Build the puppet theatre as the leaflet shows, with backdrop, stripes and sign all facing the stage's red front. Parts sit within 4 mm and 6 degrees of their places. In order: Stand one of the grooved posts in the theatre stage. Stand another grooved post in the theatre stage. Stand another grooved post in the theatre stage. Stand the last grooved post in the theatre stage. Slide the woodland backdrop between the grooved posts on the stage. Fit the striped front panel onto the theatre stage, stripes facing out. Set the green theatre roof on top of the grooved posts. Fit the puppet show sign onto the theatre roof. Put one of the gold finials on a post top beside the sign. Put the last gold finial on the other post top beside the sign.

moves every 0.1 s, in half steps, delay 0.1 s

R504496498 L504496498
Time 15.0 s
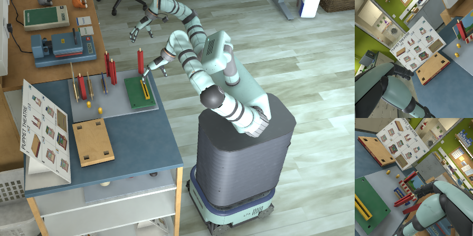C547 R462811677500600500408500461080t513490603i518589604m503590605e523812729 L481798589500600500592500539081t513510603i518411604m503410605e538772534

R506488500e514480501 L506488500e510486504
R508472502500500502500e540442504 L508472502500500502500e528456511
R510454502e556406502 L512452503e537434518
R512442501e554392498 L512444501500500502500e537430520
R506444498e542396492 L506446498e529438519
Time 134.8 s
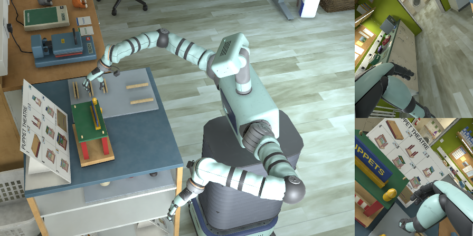C547 R411832606498600500404498471042t513512604i518567605m504567605e488800663 L508833448500600500576500565081t513510603i518411604m503410605e599789442

R498604538500504498500
R501604522
R501598512
R504576506
R504550504500500500500
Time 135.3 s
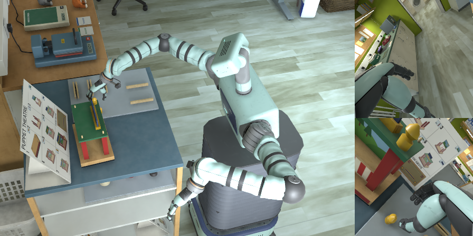C547 R410863615500600500404500473042t513512604i518567605m504567605e491813669 L508833449500600500576500565081t513510603i518411604m503410605e599789442

R502524502
hold
hold
hold
R502518500t500505500i500495500m500495500e494504492
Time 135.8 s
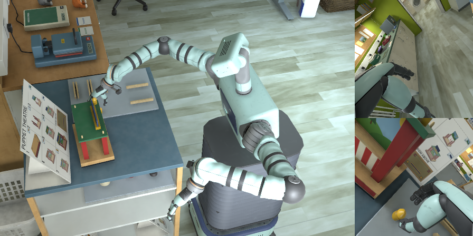C547 R410868616500600500404500473042t513512604i518567605m504567605e491814669 L508833449500600500576500565081t513510603i518411604m503410605e599789442

R502538500
R502542500t500505500i500495500m500495500
R502536500t500504500i500494500m500495500
R504520500t500504500i500494500m500495500
Ri500494500m500495500
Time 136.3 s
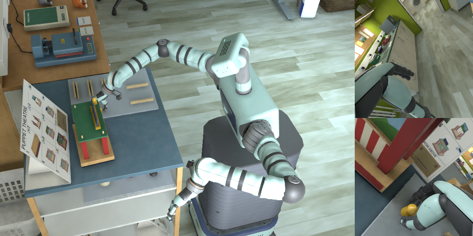C547 R410877616500600500404500473029t513518604i518560606m504560605e490818668 L508833449500600500576500565081t513510603i518411604m503410605e599789442

R502496502t500504500i500494500m500495500
Rt500504500i500494500m500495500
Rt500504500i500494500m500495500
R502498500t500504500i500494500m500495500
Rt500502500i500494500m500495500
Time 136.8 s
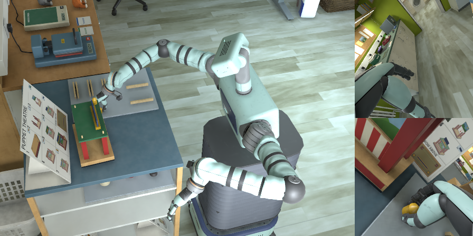C547 R410878616500600500404500473017t513523605i518552606m504553605e490818668 L508833449500600500576500565081t513510603i518411604m503410605e599789442

Rt500499500i500499499m500495500
Rm500495500
Rt500505499i500495499m500500499
Rt501508498i500494499
Rm500502500
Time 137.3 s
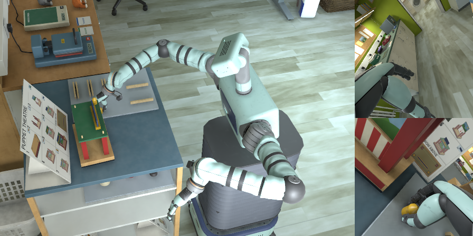C547 R410878616500600500404500473014t513522605i518549606m504548605e490818668 L508833449500600500576500565081t513510603i518411604m503410605e599789442

hold
Rt501506499i499494498
hold
hold
hold
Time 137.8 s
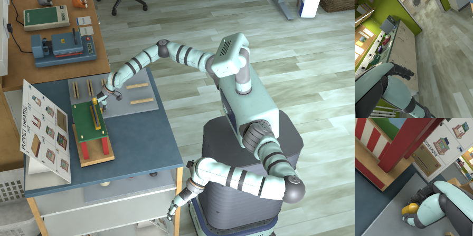C547 R410878616500600500404500473014t512523604i518549606m504550605e490818668 L508833449500600500576500565081t513510603i518411604m503410605e599789442

hold
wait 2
R502468500
R502436500
R502408496
R504388494
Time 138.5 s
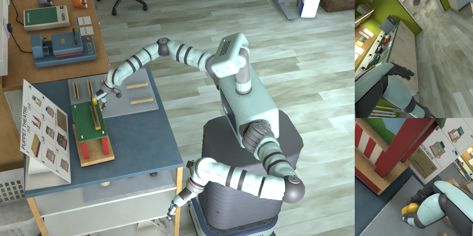C547 R410869616500600500404500473014t512523605i518549606m504550605e490813669 L508833449500600500576500565081t513510603i518411604m503410605e599789442

R507376488
R507372480
R509374468500498500500
R512382454
R517398433e482456453
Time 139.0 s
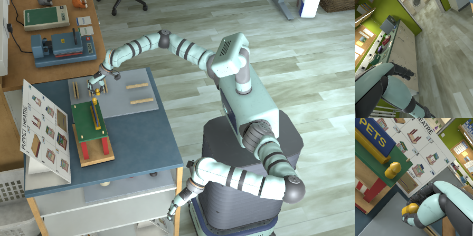C547 R411839611499600500404499473014t512523605i518549606m504550605e490802667 L508833449500600500576500565081t513510603i518411604m503410605e599789442

R524416413498498502500e478462445
R528442395e477474437
R531466385500498502500e475480427
R531476381498496504500
R531482379
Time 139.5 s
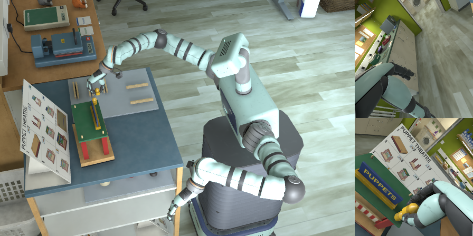C547 R418819582498600499404498471014t512523605i518549606m504550605e483792647 L508833448500600500576500565081t513510603i518411604m503410605e599789442

R531492379498498502500
R531506383498498504500
R528532397498498504500
R523554419498496502500
R514558455
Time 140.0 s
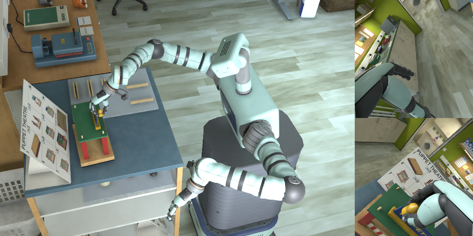C547 R425823551496600498405495469014t512523605i518549606m504550605e479794626 L508833448500600500576500565081t513510603i518411604m503410605e599789442

R507548484
R504528500
hold
hold
hold
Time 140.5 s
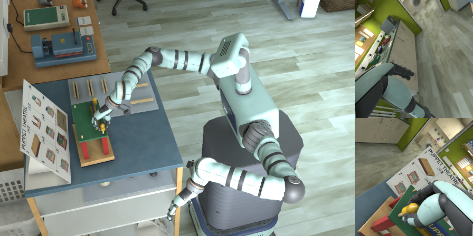C547 R426832546496600497405495468014t512523605i518549606m504550605e479797625 L508833449500600500576500565081t513510603i518411604m503410605e599789442

R504498502502500508500
R504502502503502512500
R504506502502502508500
R504512502500500504500
R502514502
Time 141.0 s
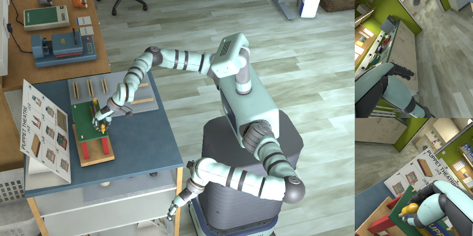C547 R426833546489599499406490468014t512523605i518549606m504550605e478798625 L508833448500600500576500565081t513510603i518411604m503410605e599789442

R500512504
R502510504
R502510502
hold
R502500502
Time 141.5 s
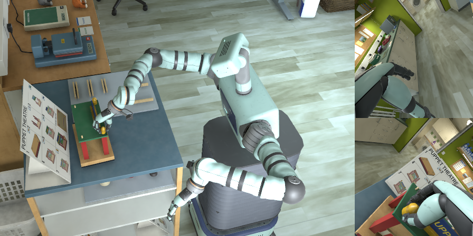C547 R426837546489599499406489468014t512523605i518549606m504550605e478800626 L508833448500600500576500565081t513510603i518411604m503410605e599789442

hold
hold
Rt501505499i500496499
Rt500502500i500498500
Rt500499500i500501500m500501500
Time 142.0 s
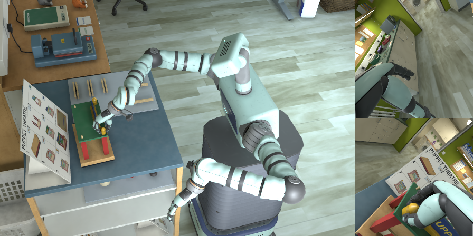C547 R426838546489599499406489468014t512523604i518549606m504550605e478800626 L508833448500600500576500565081t513510603i518411604m503410605e599789442

Rt500498500m500502500
Rt500498500i500502499m500503500
Rt500497500i500502500m500503500
Rt501495500i500507500m500507500
Rt501490500i500514500m500512500
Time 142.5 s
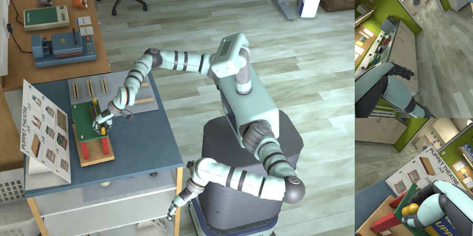C547 R426838546489599499406489468019t512520605i518552606m504552605e478800626 L508833448500600500576500565081t513510603i518411604m503410605e599789442

Rt501493500i500512499
Rt500498500i500507499
hold
hold
hold
hold
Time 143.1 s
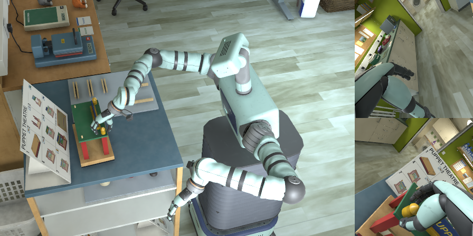C547 R426838546489599499406489468037t513514605i518564605m504564605e478800626 L508833448500600500576500565081t513510603i518411604m503410605e599789442

R502476504
R504454504e504474494
R514440511
R527434519
R550446538
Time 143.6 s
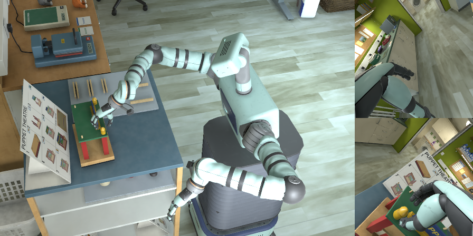C547 R428828548489599499406489468037t513514605i518564605m504564605e479795626 L508833448500600500576500565081t513510603i518411604m503410605e599789442

R570460555
R579474561
R578486557
R560492545
R541496530
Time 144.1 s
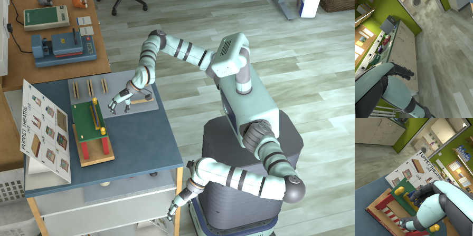C547 R448820562488599498406488468037t513514605i518564605m504564605e484786644 L508833449500600500576500565081t513510603i518411604m503410605e599789442

R521498515
hold
hold
hold
hold
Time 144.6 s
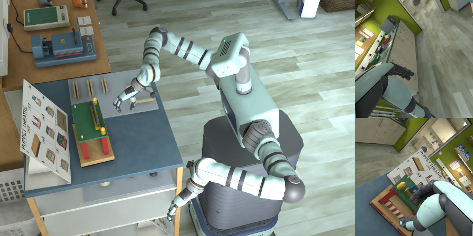C547 R450821563489599499406489468037t513514605i518564605m504564605e485785646 L508833448500600500576500565081t513510603i518411604m503410605e599789442

hold
hold
hold
hold
hold
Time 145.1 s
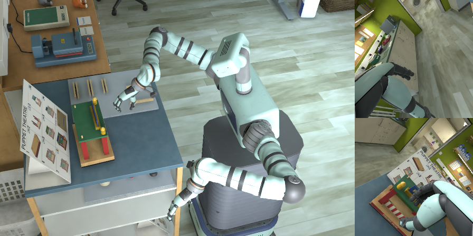C547 R450820563489599499406489468037t513514605i518564605m504564605e485785646 L508833448500600500576500565081t513510603i518411604m503410605e599789442

hold
hold
hold
hold
hold
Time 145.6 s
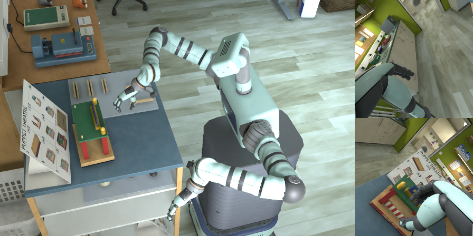C547 R450820563489599499406489468037t513514605i518564605m504564605e485785646 L508833448500600500576500565081t513510603i518411604m503410605e599789442

done
